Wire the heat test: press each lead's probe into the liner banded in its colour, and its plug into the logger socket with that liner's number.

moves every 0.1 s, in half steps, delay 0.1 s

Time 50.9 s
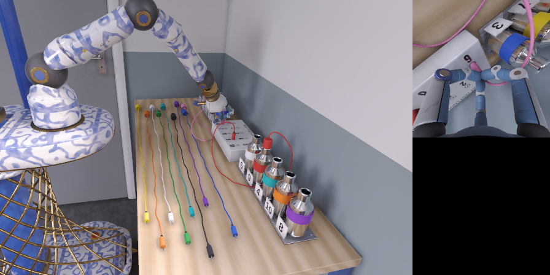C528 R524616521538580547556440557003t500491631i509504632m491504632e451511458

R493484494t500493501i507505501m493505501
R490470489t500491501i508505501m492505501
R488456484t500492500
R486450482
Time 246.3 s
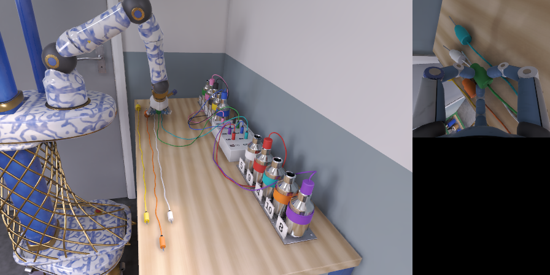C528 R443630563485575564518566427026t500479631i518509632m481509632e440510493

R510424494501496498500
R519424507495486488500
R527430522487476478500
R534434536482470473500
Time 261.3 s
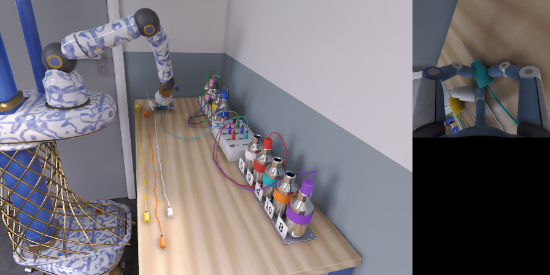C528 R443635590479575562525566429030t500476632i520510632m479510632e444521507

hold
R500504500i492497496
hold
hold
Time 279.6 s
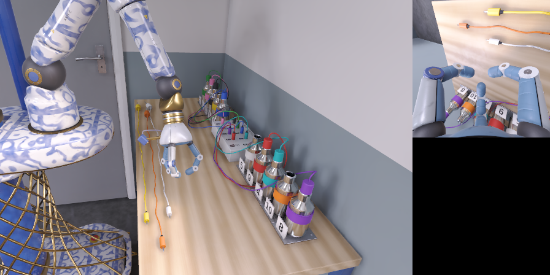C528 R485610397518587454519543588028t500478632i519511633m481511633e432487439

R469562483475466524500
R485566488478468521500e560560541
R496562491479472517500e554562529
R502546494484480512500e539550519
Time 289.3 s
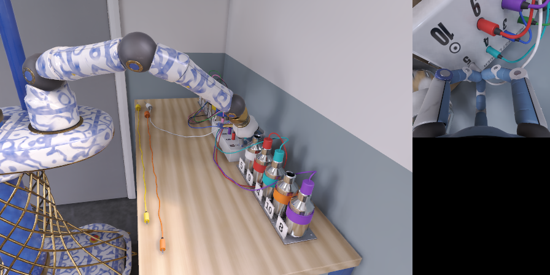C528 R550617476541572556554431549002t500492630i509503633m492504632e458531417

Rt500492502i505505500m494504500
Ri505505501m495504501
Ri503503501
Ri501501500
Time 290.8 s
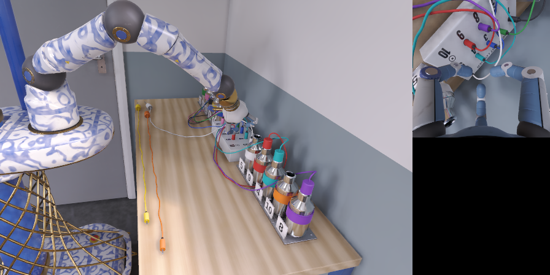C528 R536604479538576552567438541036t500474632i523513632m477513633e450512420

R404496586505532536500
R404498588503532536500
R406498589502532538500
R406498589504532538500
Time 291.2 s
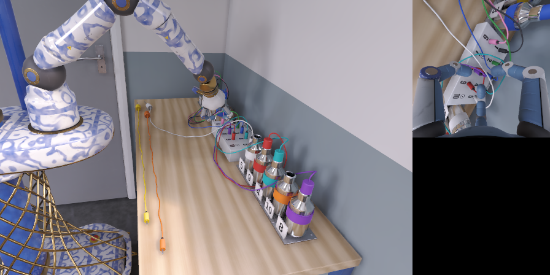C528 R515604499529583547589458520038t500473632i523514632m477513633e444499438

R406500589505532536500
R406500587503532536500
R406502587502532538500
R406504587505532536500
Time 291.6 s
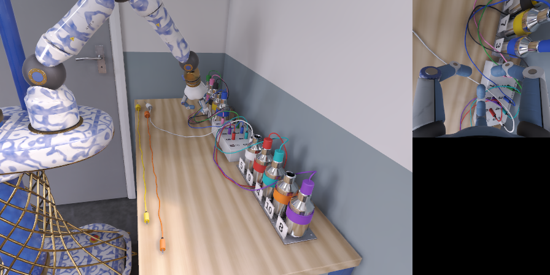C528 R494604518517588544599484495038t500473632i523514632m477513633e436492457

R404504586505532536500
R406504587505532536500
R406506587505532536500
R406508587505532536500
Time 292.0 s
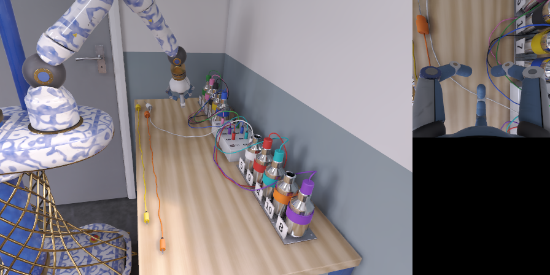C528 R473605538503589545595512470038t500473632i523514632m477513633e430491470

R407510585505532536500
R407510585505532536500
R405510584505532536500
R407510585505532535500
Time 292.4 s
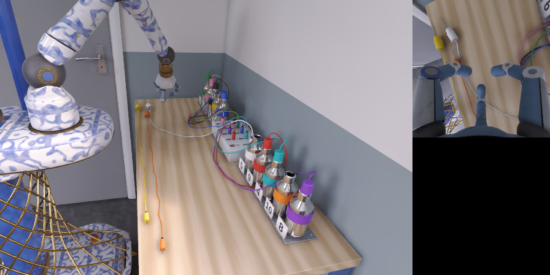C528 R452607557490587549577538449038t500473632i523514632m477513633e426494481

R417522579505532535500
R431538566505532535500
R452556549506530533500
R475570531505526528500
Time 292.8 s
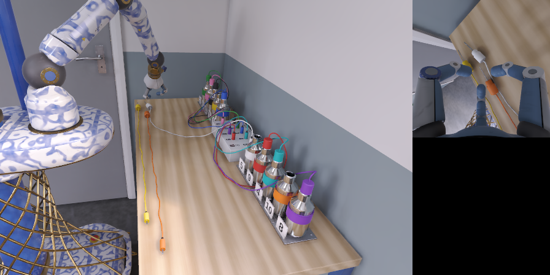C528 R433612575480581555550557434038t500473632i523514632m477513633e426501490

R492564514505518520500
R498548508503512513500
R501526502502508507500
hold
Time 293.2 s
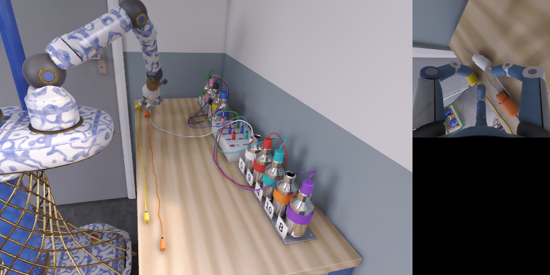C528 R429626580476576560529565430038t500473632i523514632m477513633e437515492

hold
R500500500
hold
R498506508
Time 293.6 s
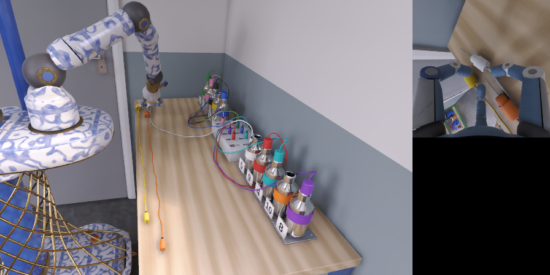C528 R429627580476575561528566430038t500473632i523514632m477513633e439516491

R495514517
R494520523
R494520523
R493520519
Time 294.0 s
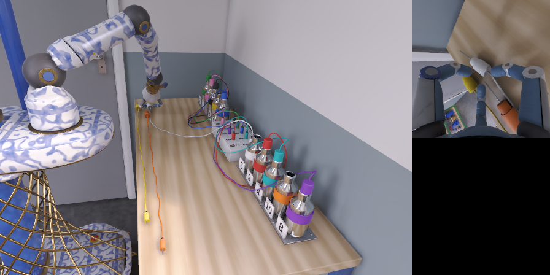C528 R428630583476575561528566430038t500473632i523514632m477513633e438519494

R494520515
R494520513
R497518512
R498512508
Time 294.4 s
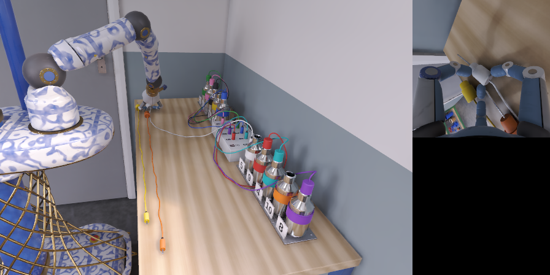C528 R427634587476575561528566430038t500473632i523514632m477513633e438524498

hold
Ri500501501
Rt500502500m501500500
Rt500506500i496499501m504498500
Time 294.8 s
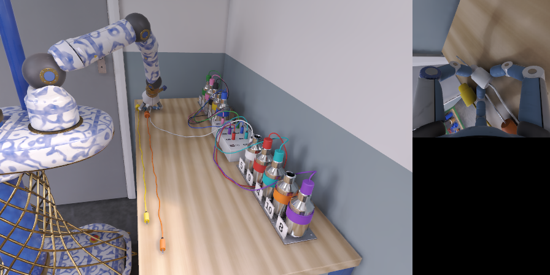C528 R426635588476576561528565430037t500473632i523513632m477513632e438525498

Rt500505500
Rt500501500i496499500m504498500
Rt500498500i495498500m504498500
Rt500501499i497499499m502499499
Rt500504498i495499497m505499497
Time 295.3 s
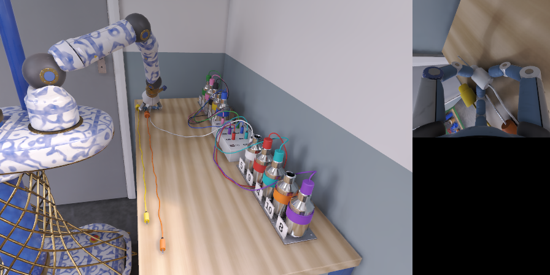C528 R426635588476576561528565430031t500476633i521511633m480511633e438526498

Rt500505497i495499496m506499496
Rt500506497i493498496m507497496
Rt500506498m507497497
hold
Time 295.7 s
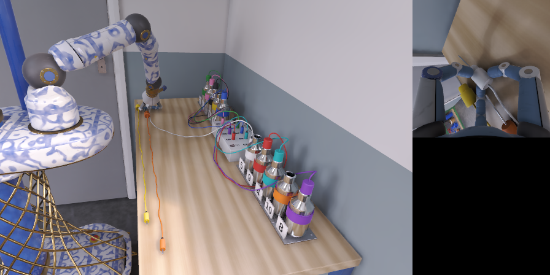C528 R426635588476575561528566430029t500476632i519510631m481510631e438526498

R500504500
hold
hold
hold
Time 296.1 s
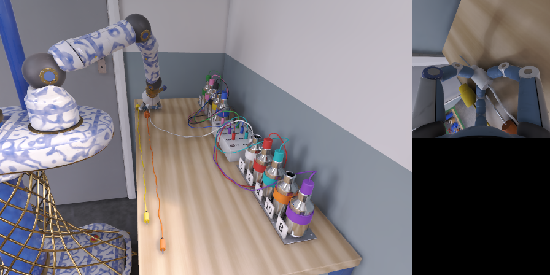C528 R426635588476575561528566430028t500477632i519510631m481510631e438526498

hold
R501492498t500506497i493497497m507496496
R501478496t500507497i492496497m509496496
R503460495i491496496m509495495
R507446489
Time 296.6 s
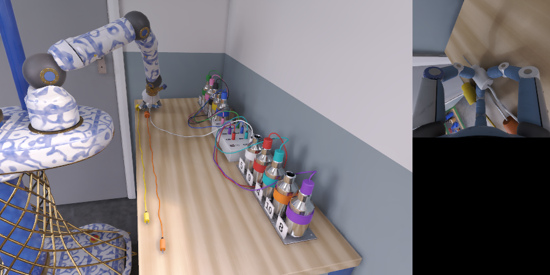C528 R426632588476575561528566430026t500479631i519510631m481509632e437524498

R511434482
R520426470499496498500m510496495
R538428450494488490500
R555436432489482480500
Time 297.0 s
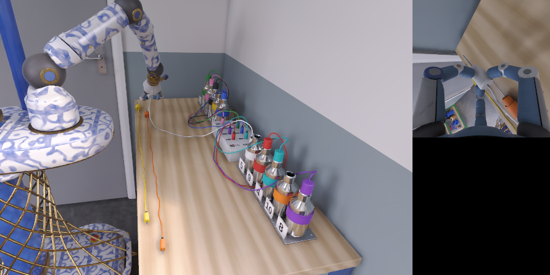C528 R430617582476576560531565430026t500479632i518509631m481509632e432511494

R567440419488478476500
R573442412486478476500
R574444408486478476500
R574446408486476476500
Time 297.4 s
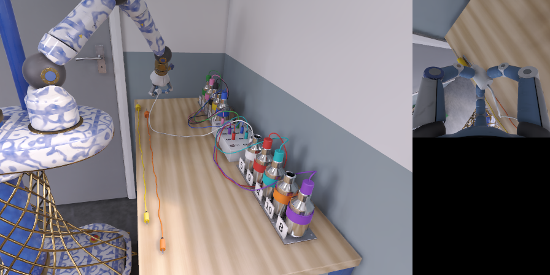C528 R445604564482585550552551431026t500479632i518509631m481509632e424496486

R574446408486476476500
R576446409486476476500
R576448409484476473500
R577450407484478473500
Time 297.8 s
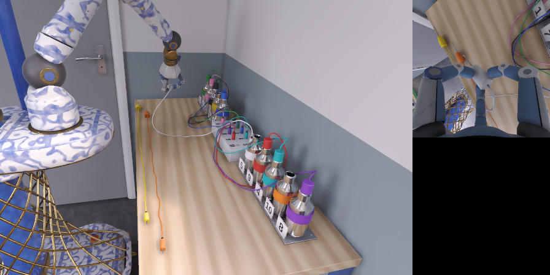C528 R462593544491592539571533438026t500479632i518509631m481509632e419487477

R577454405486478476500
R579458405486476476500
R580462403486476474500
R580466403486476474500
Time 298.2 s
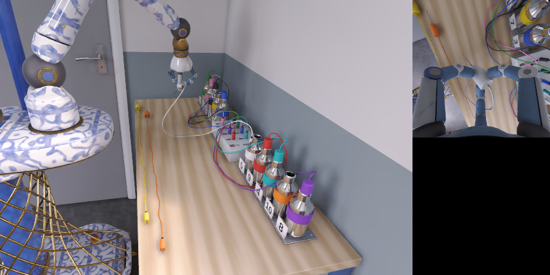C528 R479583522503596529585512449026t500479632i518509631m481509632e417482469

R580470401486478474500
R580476401486478474500
R580480401486478474500
R580482401486478476500
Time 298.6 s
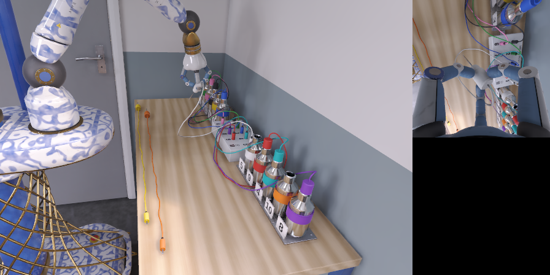C528 R497577500518596522593490465026t500479632i518509631m481509632e417480462

R580486401486478476500
R580490401486478474500
R578492401486478474500
R578494401488478474500
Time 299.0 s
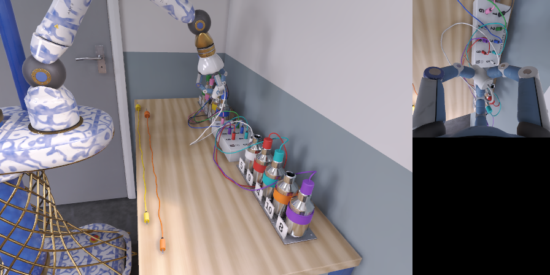C528 R515574478533593516594470484026t500479632i518509631m481509632e421481456

R581494399488478474500i492496496m511497494
R580494403488480474500
R574500418488480476500
R568508439489482478500
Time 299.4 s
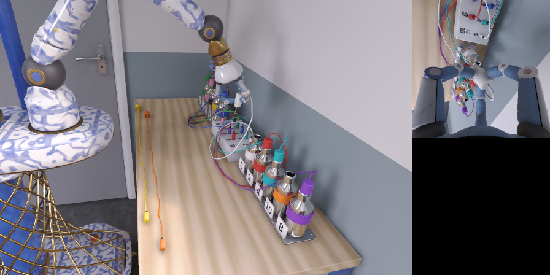C528 R533573456547587515588452502026t500479632i519509631m481510632e428484447

R562518469493486481500
R555528494494488484500
R545528508495490486500
R532522511496494491500
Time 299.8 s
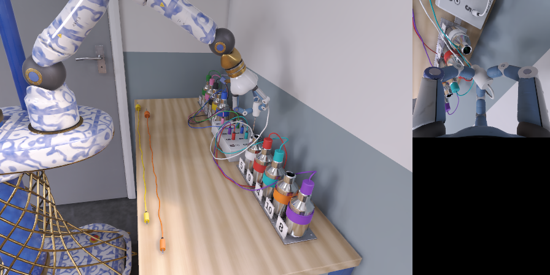C528 R546577450556582515580443515026t500479632i519509631m482510632e437491440

R514512508497496495500
hold
R499500502501500498500
hold
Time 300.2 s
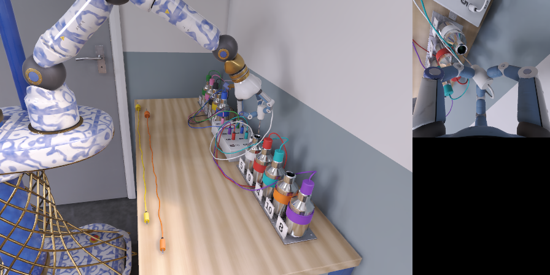C528 R549579451558580515578440518026t500479632i519509631m482510632e440494440

hold
R500510500508500502500
R501520498514500504500
R501530496512500503500m510495494
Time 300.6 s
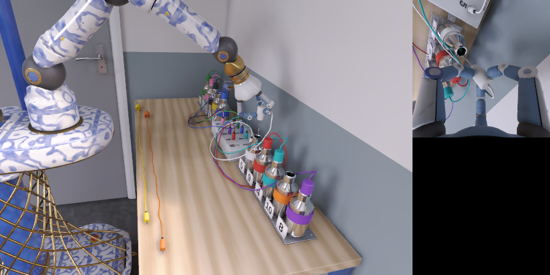C528 R549581452557580518578440516026t500479632i519509631m482510632e440495439

R500536500508500500500
R498540501
R498538499
R500534500
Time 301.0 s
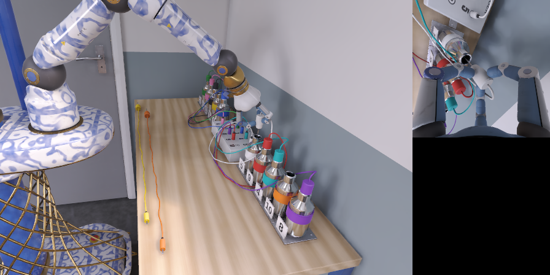C528 R549589452557579522579440513026t500479632i519509631m481509632e443498434

R500528500
R500518500
hold
hold
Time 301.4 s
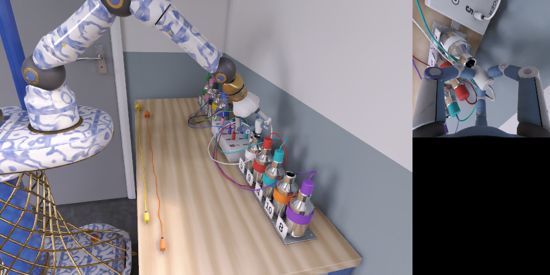C528 R549593451557579522578439513026t500480630i519510632m482511631e445500433

R500502500499500502500t500502499i493497497m507496496
R500498500t500501500i497499499m503498499
Rt500499500i500501500m500500501
R501498502i501501500m499501500
R503498503499500504500t500498500i501501500m499501500
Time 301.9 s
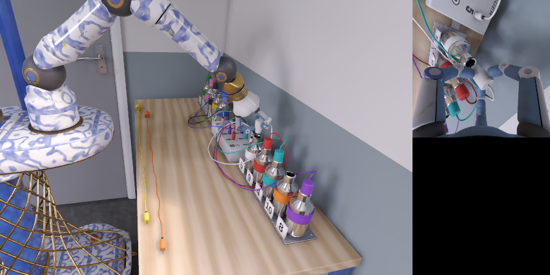C528 R549593451557579522579440513027t500479631i520510632m481510632e445500433

R504496501496500507500t500497499i502501499m498501499
R504492501495500509500t500496500i503502500m497502500
R504490501497500510500i503502500
Rt500498500
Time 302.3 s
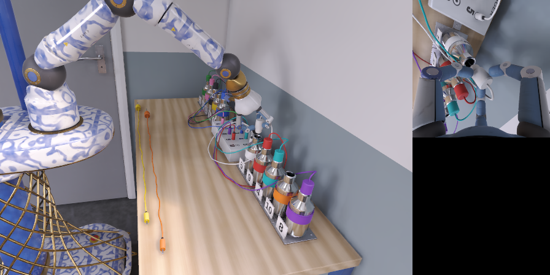C528 R550592452553582520582444514033t500476631i522511632m479512631e446501436

Rt500498501i501502500
R500498500m499501501
Rt500505502i496499501m503498501
Rt500505501
Rt500502501m504498501
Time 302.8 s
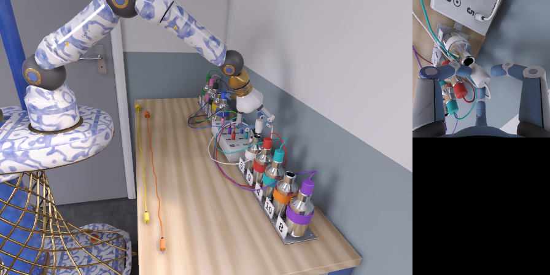C528 R550591452551584520583446514037t500474632i524513632m477513632e446501438

Rt500497500i495498500m505498500
Ri495498500m501500500
Rt500500499i499500499m501499499
Rt500510495i487493491m513493491
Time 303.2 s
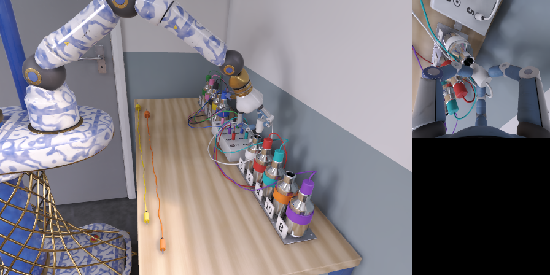C528 R550591452551584520583446514031t500475633i520511633m480511633e446501438

Rt500519489i477487480m524487480
Rt500523485i471484472m530484472
Ri472485473m529484473
Ri473485474m528485474
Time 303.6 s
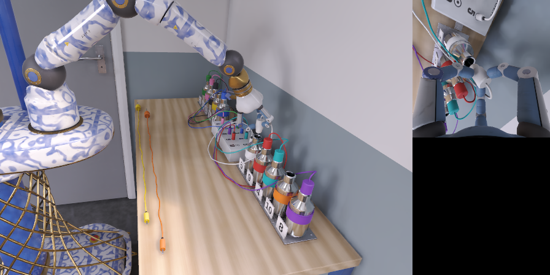C528 R550591452551584520583447514026t500478631i518509631m482510631e446501438

Ri473486475
R504498501
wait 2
R504508501
R504518501
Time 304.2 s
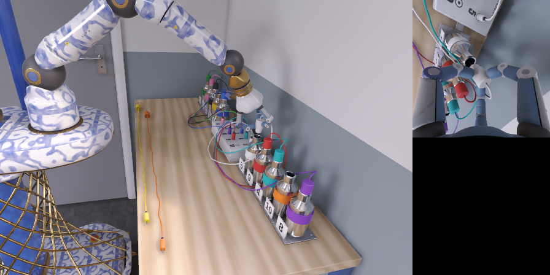C528 R549591452550584520584447514026t500478631i517509631m482510631e446501438

R504526501
R504532501
R504534501
R504532501
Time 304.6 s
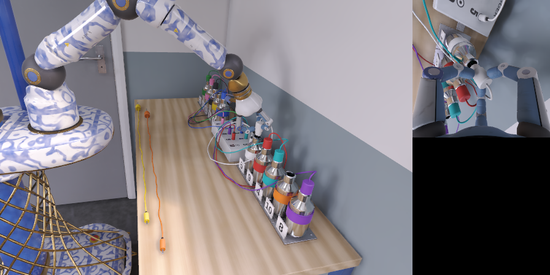C528 R549595451550584520583447515026t500479630i517510631m482511631e447503437

R506530502
R505530503
R506532502
R506530502
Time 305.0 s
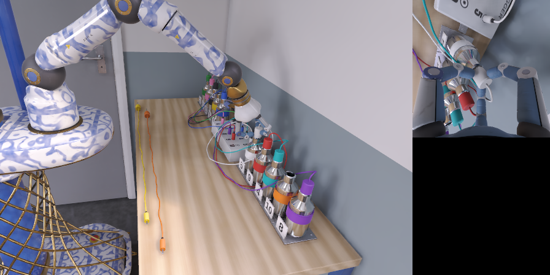C528 R549600451550584520583447515025t500479630i517509631m482511631e449505437

R506528502
hold
hold
R506512502
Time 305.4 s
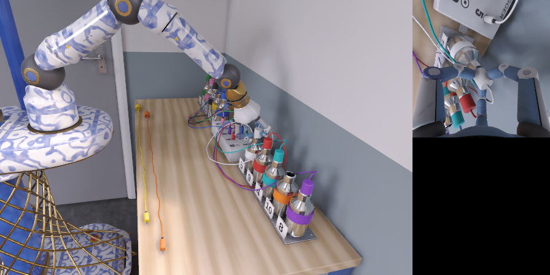C528 R549600451551584519583446514026t500480629i517511630m482512630e449505436

R506502502t500515492i478487484m523486483
R506500502t500505498i491495496m509494496
R506500502t500500499i499500500m501500500
Rt500500499i500501500m500501500
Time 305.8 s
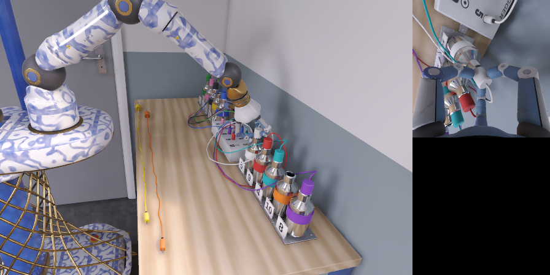C528 R549600451550584520583447515026t500478631i518510631m481511631e449505437

Rt500499498i500502499m500502499
R504502501t500498499i500502500m499502500
Rt500495501i504504500m496503500
Rt500494503i506504501m495503501
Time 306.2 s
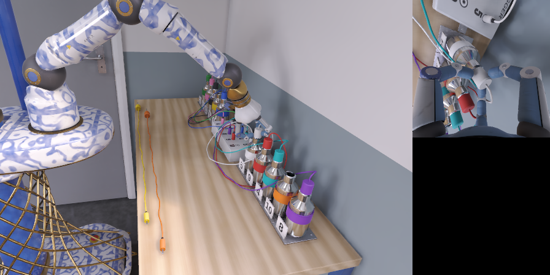C528 R550600452551584520583446514031t500476629i519511631m480513631e449505436

Rt500495503i506503501
Ri503501501m497501501
hold
Rt500500501
R498496499
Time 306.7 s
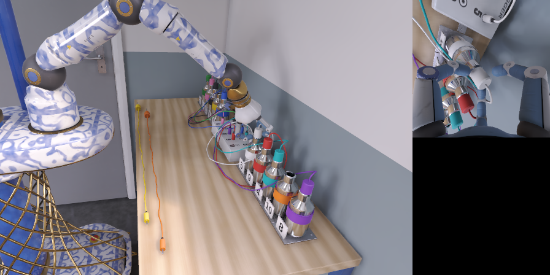C528 R550600452551584520583446514042t500470632i525515632m475515632e449505436

R490480497
R481462493t500504500i498499501m502498500
R471450484498500499500t500506500i496498501m504497500
R465448476496496499500
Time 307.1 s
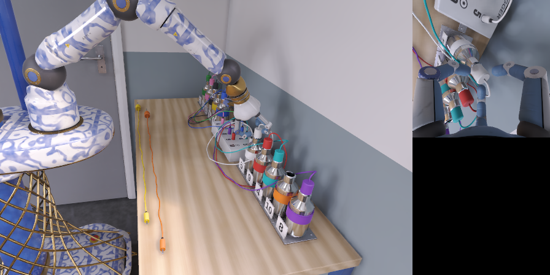C528 R548596451551584520583446514041t500471633i525514632m475515632e446502436

R454468463485486496500t500504500i496497500m504498500
R447494449471478492500t500501499i496497498m503498499
R442512437463474490500t500509495i486492491m513492492
R434522429459472489500t500499500i499499500m501499500
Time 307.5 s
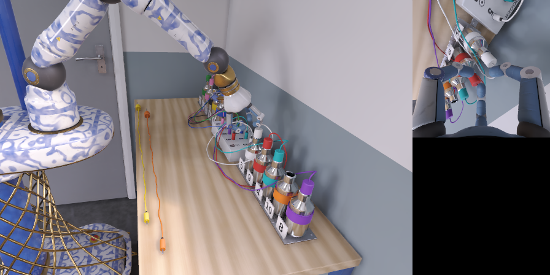C528 R538589443553584515579445529030t500477633i520512633m480512632e437492433

R431524424457472491500t500507496i490494494m510494494
R429524423456474494500t500496502i506503504m495503504
R429526423454478500500t500498502
R428528421453480504500i507504504
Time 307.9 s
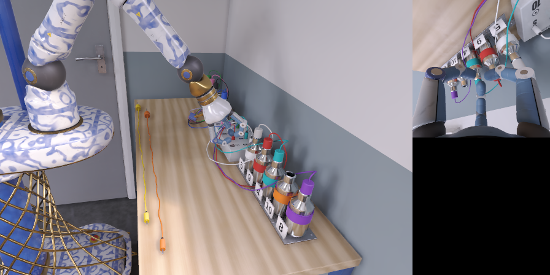C528 R523594426557582500565455561015t500482630i512507628m487507628e429486430

R428528421454480508500
R429526419453480512500
R430524419454482519500
R432524420456482524500
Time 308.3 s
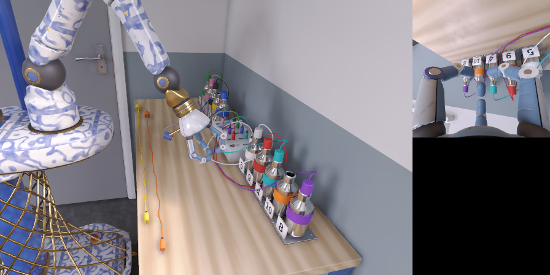C528 R507600408555581481555482582027t500478633i519510632m481510632e428484437

R434524422459482528500
R436524423461484531500
R439524428462482533500
R442524431465482536500
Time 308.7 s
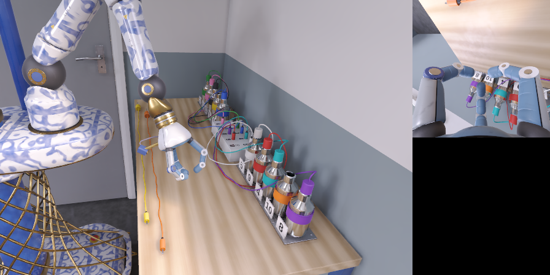C528 R492606391543582463542518589027t500478633i519511632m481510632e432487446

R449528435469482537500
R457534443471480538500
R471548455473478538500
R484560467475478539500
